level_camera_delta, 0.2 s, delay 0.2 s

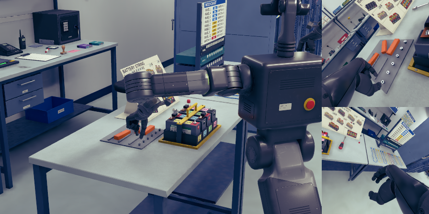R 689 439 2088, 0 100 1, -47 -1 88, 32, tips 15 24 124, 24 71 126, 6 70 125, -10 40 66, -22 39 60. L -93 733 1832, -4 100 6, 55 7 -83, 9, tips 15 -29 124, 15 -64 125, 7 -43 74, -10 -40 66, -22 -39 60. Base. Camera 792, 0 31 95, 100 0 0

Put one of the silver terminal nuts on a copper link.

R500500500500500500501t500500501i500500500m500500500r499500500l500500499 L500513499t500500500i499499500m500500500r500500500l500500500 B500500500
